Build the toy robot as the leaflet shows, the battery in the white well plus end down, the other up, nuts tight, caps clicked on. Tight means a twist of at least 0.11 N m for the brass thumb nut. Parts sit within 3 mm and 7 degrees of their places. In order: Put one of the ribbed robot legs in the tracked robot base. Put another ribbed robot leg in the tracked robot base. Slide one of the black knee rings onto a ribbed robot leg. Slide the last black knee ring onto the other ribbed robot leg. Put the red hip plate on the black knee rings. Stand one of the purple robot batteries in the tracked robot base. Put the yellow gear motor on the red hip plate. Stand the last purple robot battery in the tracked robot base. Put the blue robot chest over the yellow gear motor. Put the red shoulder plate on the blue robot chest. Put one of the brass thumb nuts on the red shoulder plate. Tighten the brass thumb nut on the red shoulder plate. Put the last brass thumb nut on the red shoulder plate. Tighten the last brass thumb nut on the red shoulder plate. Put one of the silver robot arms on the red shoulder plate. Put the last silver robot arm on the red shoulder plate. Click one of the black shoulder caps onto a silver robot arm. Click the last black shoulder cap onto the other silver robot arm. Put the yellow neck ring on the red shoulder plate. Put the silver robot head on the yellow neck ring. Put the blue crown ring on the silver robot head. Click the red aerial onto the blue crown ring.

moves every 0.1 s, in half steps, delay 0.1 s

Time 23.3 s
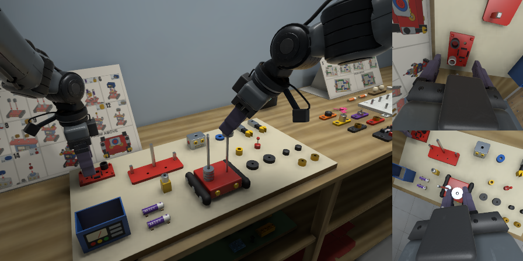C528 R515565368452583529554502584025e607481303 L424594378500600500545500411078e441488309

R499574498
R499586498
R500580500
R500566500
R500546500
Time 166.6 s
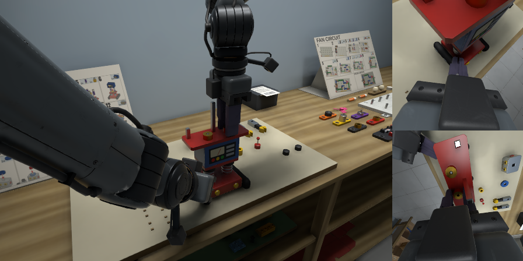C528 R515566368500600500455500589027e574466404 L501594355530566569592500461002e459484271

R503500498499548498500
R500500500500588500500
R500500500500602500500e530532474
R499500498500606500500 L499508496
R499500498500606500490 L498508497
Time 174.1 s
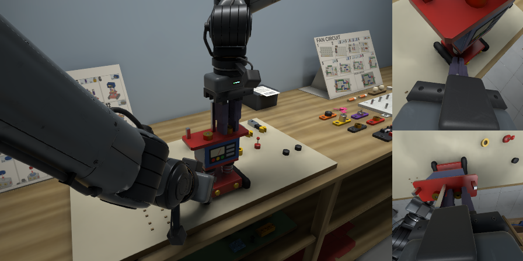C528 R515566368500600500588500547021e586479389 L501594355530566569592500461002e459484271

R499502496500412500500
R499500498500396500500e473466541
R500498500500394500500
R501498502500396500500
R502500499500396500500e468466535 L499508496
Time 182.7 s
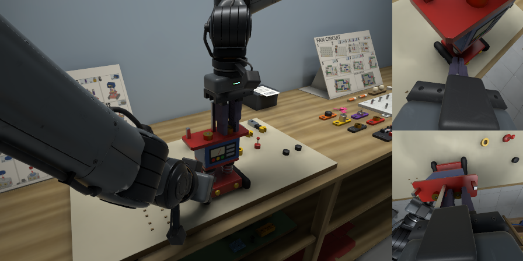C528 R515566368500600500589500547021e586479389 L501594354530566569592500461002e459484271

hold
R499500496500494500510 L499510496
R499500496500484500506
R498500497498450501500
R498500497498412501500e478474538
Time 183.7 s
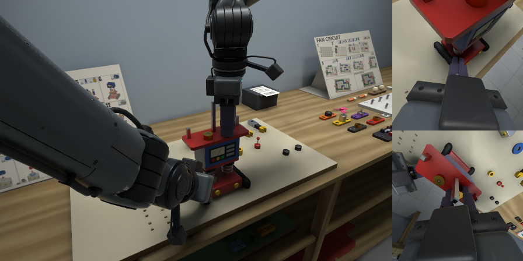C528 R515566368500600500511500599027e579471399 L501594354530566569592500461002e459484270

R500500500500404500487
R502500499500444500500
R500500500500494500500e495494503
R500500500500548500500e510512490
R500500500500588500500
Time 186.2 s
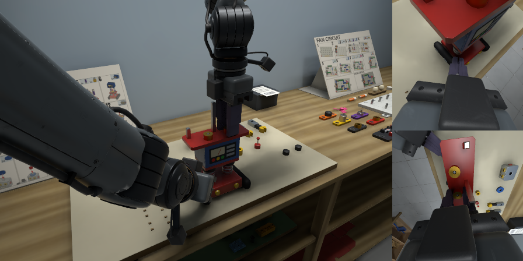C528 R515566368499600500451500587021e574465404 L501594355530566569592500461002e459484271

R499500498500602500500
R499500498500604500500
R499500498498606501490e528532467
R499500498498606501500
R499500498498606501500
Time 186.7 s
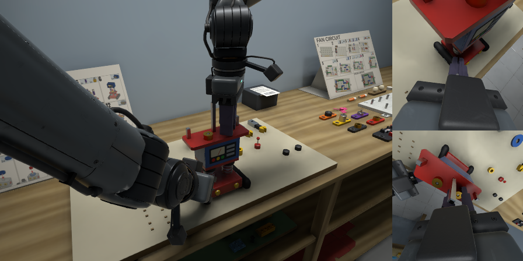C528 R515566368500600500541500591021e581473396 L501594355530566569592500461002e459484271

R500500497498598501510e525528463
R499500496498556501506
R498500497498506501500
R498500497500452500500
R499500498500412500500
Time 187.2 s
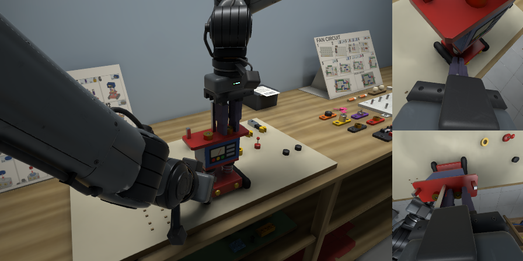C528 R515566368500600500587500549029e586479390 L501594355530566569592500461002e459484271

R500500500500398500500e475466540
R502500499500396500500
R500500500500396500500
R500500500500396500500e467466533
R500500500500396500500
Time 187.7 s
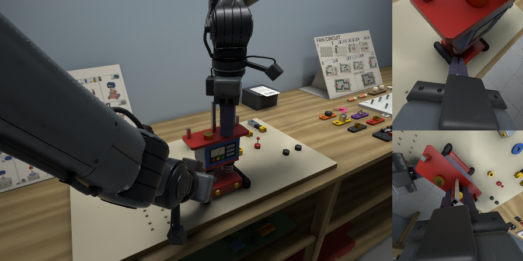C528 R515566368499600500511500599027e579471399 L501594355530566569592500461002e459484271

R503498500500404500487
R502498499500444500500
R500500500500494500500
R500502497499548498500e510514490
R500502500499588498500
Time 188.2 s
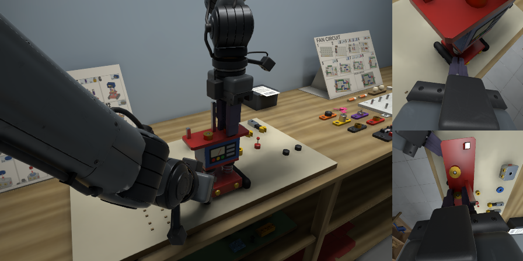C528 R515566368499600500451499587021e573465404 L501594355530566569592500461002e459484271

R500502500500604500500
R500502500500606500500
R500502497498606501490e531532468
R500502497498608501500
R500502497498606501500
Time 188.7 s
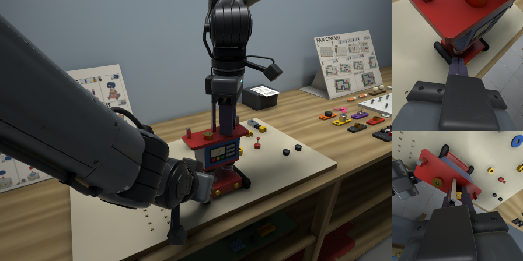C528 R515566368500600500541500591021e581473397 L501594355530566569592500461002e459484271

R500502497498600501500e525528463
R499502496500562500500
R499502496500522500500
hold
hold
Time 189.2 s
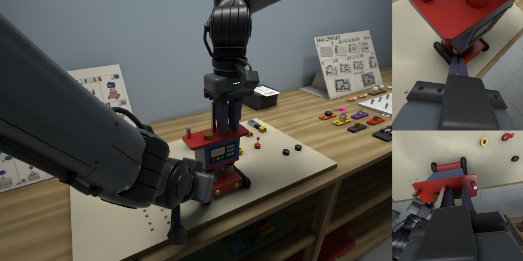C528 R515566369500600501589500546021e586479389 L501594355530566569592500461002e459484271

R499502496498496501510
R499502496498486501506
R499502496500452500500
R498500497500414500500
R498498501500398500500e473468541
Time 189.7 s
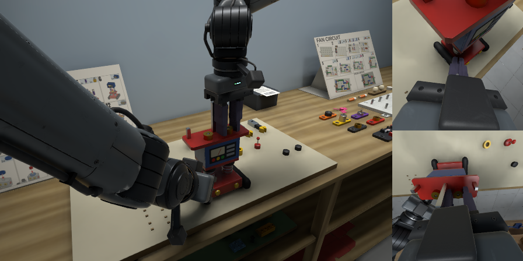C528 R515566368500600500579500561028e585478391 L501594355530566569592500461002e459484271

R501500502500396500500
R502500499500396500500
R500500497500396500500e466464532 L499508496
R500500500500396500500
R501500502500404500488 L498508497
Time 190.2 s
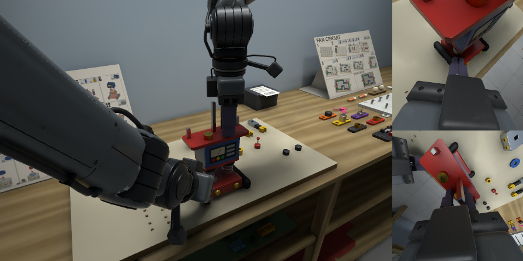C528 R515566368499600500491500600027e577469401 L501594354530566569592500461002e459484270

R502500499499444498500
R502500499499494498500
R502500499500548500500
R502500499500588500500e528528480 L500510497
R500500500500602500500
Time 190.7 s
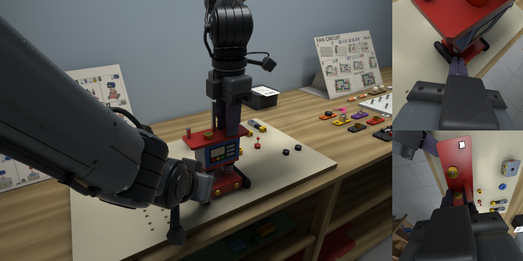C528 R515566368500600500464500593027e575466403 L501594354530566569592500461002e459484270

R499500498500604500500
R499500498500604500500e530532466
R499500498500604500500
R499500498498604501490
R500502497498598501510e524528465
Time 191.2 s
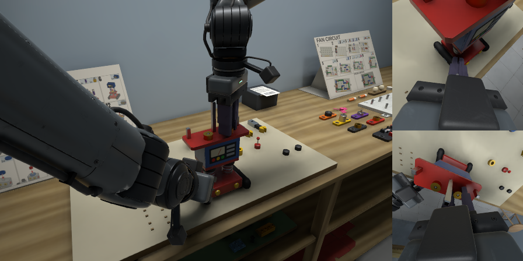C528 R515566368500600500559500581021e583475394 L501594355530566569592500461002e459484271

R499500496498556501506
R498500497498506501500
R499500498500452500500
R500500500500412500500
R500500500500398500500e472466540
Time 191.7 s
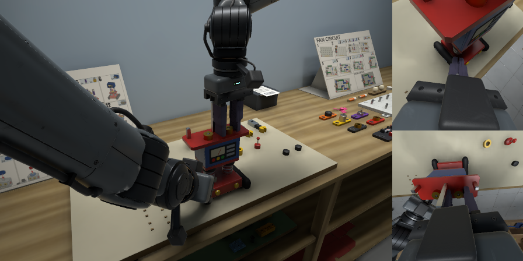C528 R515566368500600500579500561031e585478391 L501594354530566569592500461002e459484271

R500500500500396500500
R500500500500396500500
R502500499500394500500
R502500499500396500500e466462532
R500500500500404500487
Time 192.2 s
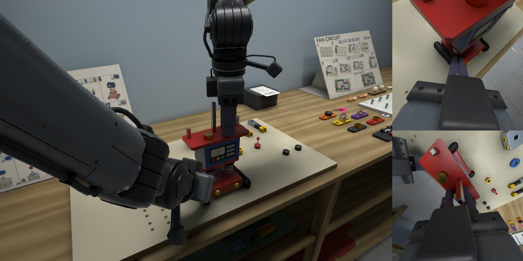C528 R515566368500600500491500600027e577469401 L501594355530566569592500461002e459484271

R500498500500444500500 L498508497
R502498499500494500500
R502500499500548500500 L499508496
R499502498500588500500e527530479
R499502498498602501500 L499510496
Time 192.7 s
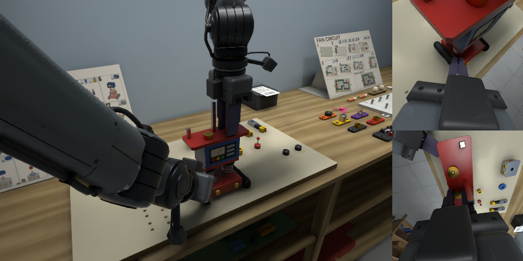C528 R515566368500600500463499593021e574466403 L501594355530566569592500461002e459484271

R499502498498606501500
R499502498498606501500e530534466
R500502497498606501490
R499502496498606501500
R499502496497598500510e520528463
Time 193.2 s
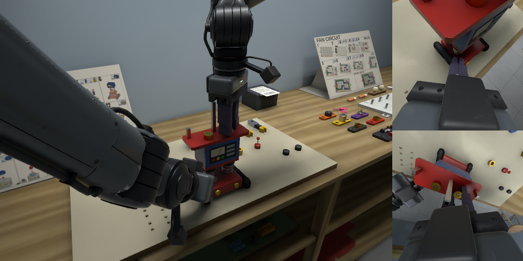C528 R515566368499600501558500581021e583475395 L501594355530566569592500461002e459484271

R499502496497558500506
R499502496498508501500
R498502497500454500500
R499500498500414500500
R498498501500398500500e475466540
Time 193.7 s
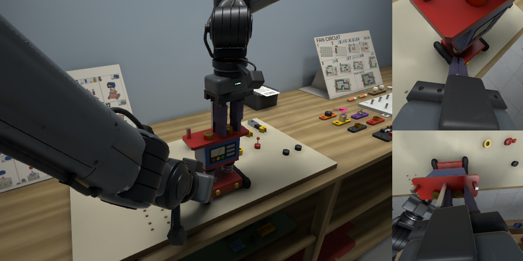C528 R515566368500600500579500561027e585478391 L501594354530566569592500461002e459484271

R502500499500394500500
R500500500500396500500
R502500499500396500500e467466533
R500500500500396500500
R500498500500404500487
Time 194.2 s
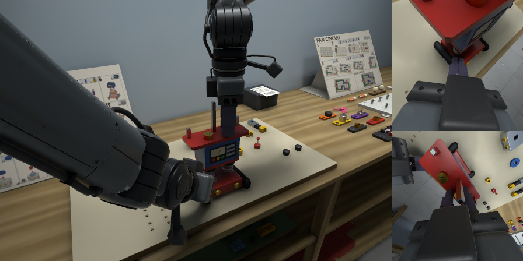C528 R515566368500600500491500600027e577468401 L501594354530566569592500461002e459484271

R502498499500444500500
R502500499500494500500
R502502499499548498500e512514489
R500502500499588498500
R500502500500602500500
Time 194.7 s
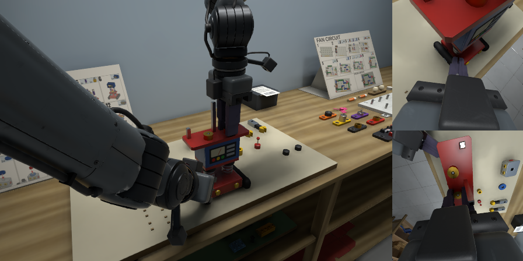C528 R515566368500600500463500593021e574466403 L501594354530566569592500461002e459484271

R499502498498606501500e534534471
R500502497498606501490
R500502497498606501500
R500502497498606501500e527532461
R499502496498598501500
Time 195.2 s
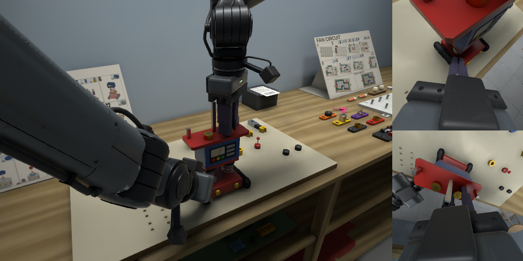C528 R515566369500600500559500581021e583475395 L501594355530566569592500461002e459484271

R499502496498560501500
R499502496500522500500
hold
hold
R500500497
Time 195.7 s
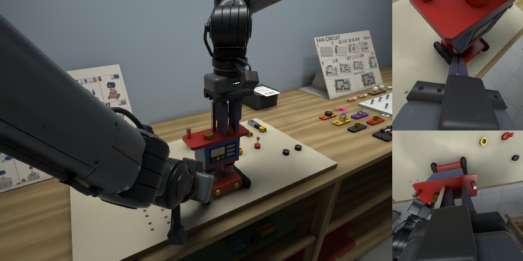C528 R516566369500600501589500545021e586479389 L501594355530566569592500461002e459484271

hold
hold
hold
R502500499
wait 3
R500500497500500500510
R500500497500496500506
R499502496498484501500
R498502494498450501500
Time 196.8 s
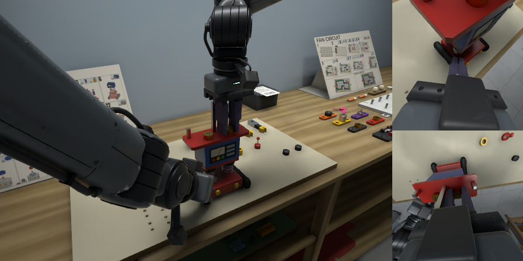C528 R516566369500600501589500546021e586479389 L501594355530566569592500461002e459484271

R499500496500414500500
R498498501500398500500e470468541
R501500502500396500500
R501500502500396500500
R502500499500396500500e464464533
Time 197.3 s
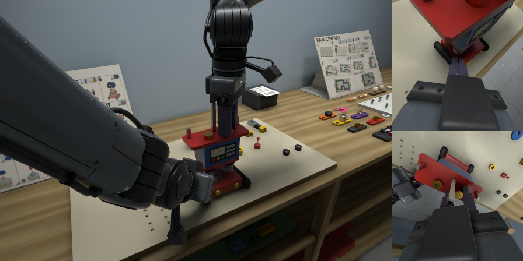C528 R515566368499600500531500595027e581473398 L501594355530566569592500461002e459484270

R499500498500396500500
R500500500500404500487 L498510497
R502498499500444500500
R500498500500494500500
R502500499499548498500
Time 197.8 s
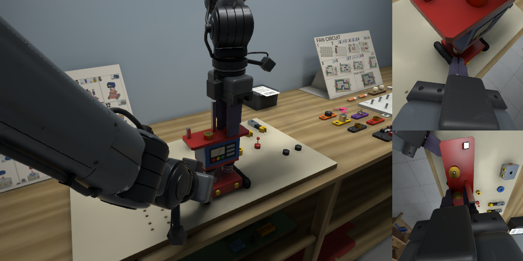C528 R515566368499600500449500586027e573464405 L501594355530566569592500461002e459484270

R500502500500588500500e525528477
R500502500500602500500
R499502498500604500500
R500502497500604500490e528534467
R500502497498606501500
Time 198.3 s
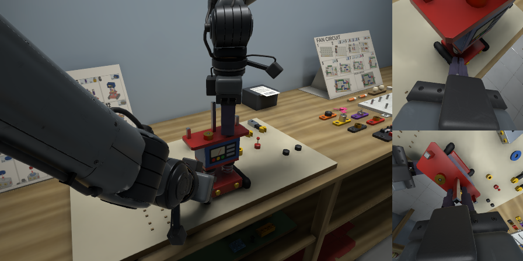C528 R515566368500600501522499598021e580472398 L501594355530566569592500461002e459484271

R500502497498606501500
R499502496498596501510e523528464
R499502496498556501506 L498508494
R499502496498506501500
R498502494498452501500
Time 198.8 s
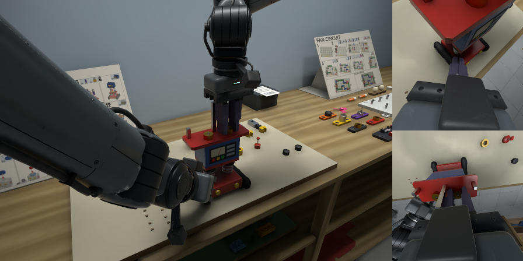C528 R516566369500600501588500548021e586479390 L501594354530566569592500461002e459484270

R498502494498412501500
R498500501500398500500e472466540 L499508498
R501498502500396500500
R501498502500396500500 L499510498
R502500499500394500500e467464533
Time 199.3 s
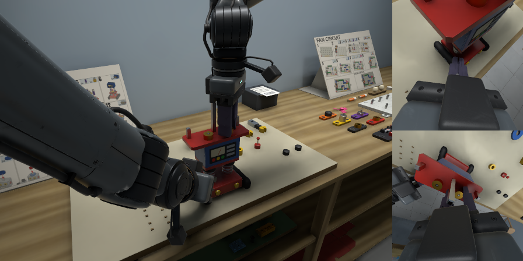C528 R515566368499600500532500595027e581472397 L501594354530566569592500461002e459484270

R499500498500396500500 L498512494
R500500500500404500487
R502500499500444500500
R502500499500494500500
R500500497500546500500e511514492
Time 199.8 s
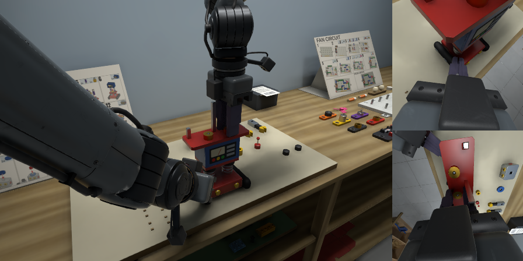C528 R515566368499600500449500586027e573464404 L501594355530566569592500461002e459484271

R502500499500584500500 L499510496
R500500500500600500500
R502500499499594498500
R502502499499558498500
hold
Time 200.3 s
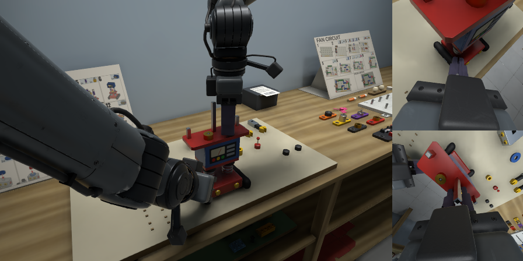C528 R515566368500600500517500598020e579472399 L501594355530566569592500461002e459484270

hold
R500502497498500501490
Re498496504
R500502497500500500500
hold
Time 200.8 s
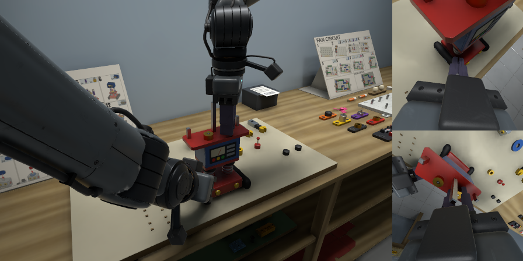C528 R515566368500600500526500597020e580472398 L501594355530566569592500461002e459484270

hold
R500502497500514500500
R500500497500530500500
R500500497500534500500
R500500497500532500500
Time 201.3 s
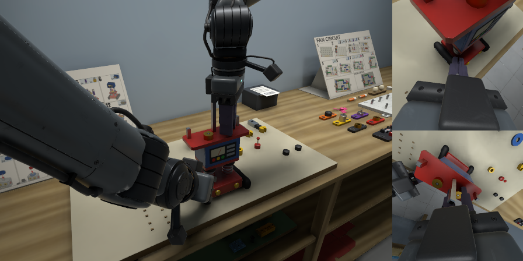C528 R515566368500600500536500593020e581473397 L501594355530566569592500461002e459484270

R500500497500520500500
hold
hold
R499500498498516501500
R499500498498532501500
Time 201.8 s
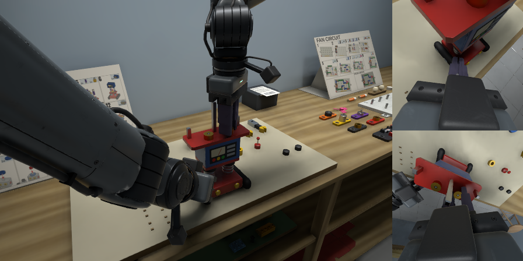C528 R515566368500600500549500587020e582474396 L501594355530566569592500461002e459484270

R498500497500536500500
R498500497500532500500
R498502497498520501500
Re501498502
hold
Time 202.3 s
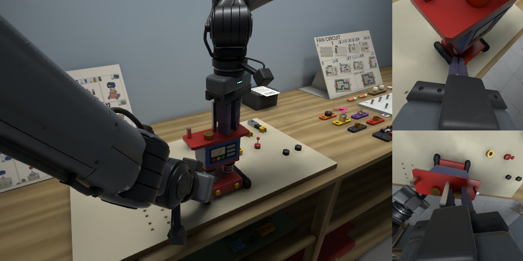C528 R516566368500600500570500572020e584477393 L501594355530566569592500461002e459484270

hold
R498500497500516500500
R498500497500530500500
R498500497498536501500
R498500497498534501500
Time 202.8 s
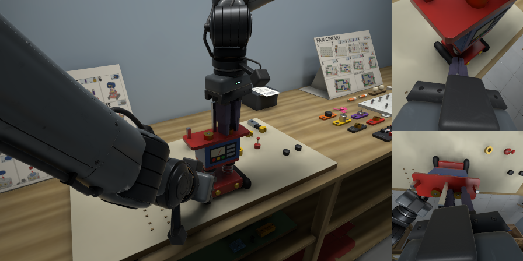C528 R516566369500600500578500563020e584478392 L501594355530566569592500461002e459484271

R498500497500520500500
hold
R497500495498504501500
hold
R497500495498500501510
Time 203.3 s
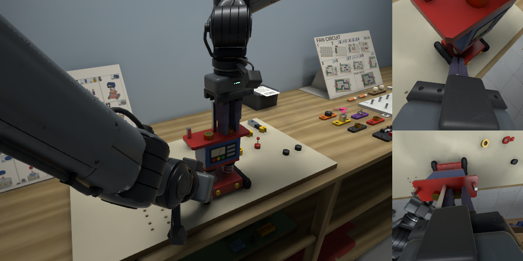C528 R516566369500600500586500550020e586479390 L501594355530566569592500461002e459484271

R497500495498496501507
R497502495500486500500
R499500498501452502500e489484523
R501500502501418502500
R501500502500402500500
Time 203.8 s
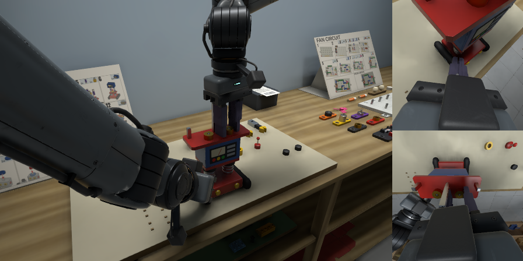C528 R515566368500600500576500565030e584477392 L501594354530566569592500461002e459484270

R500500497499398498500e470466536
R500500500500400500500
R501498502500400500500
R502500499500398500500e466464529
R500500500500406500487
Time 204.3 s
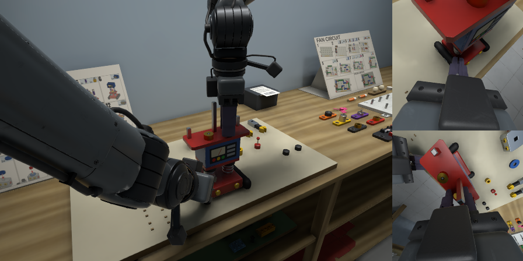C528 R515566368500600500490500599027e577469401 L501594355530566569592500461002e459484271

R500500500500446500500
R502500499500494500500
R502500499500534500500
R498500501500562500500
R498500501500572500500e520524483
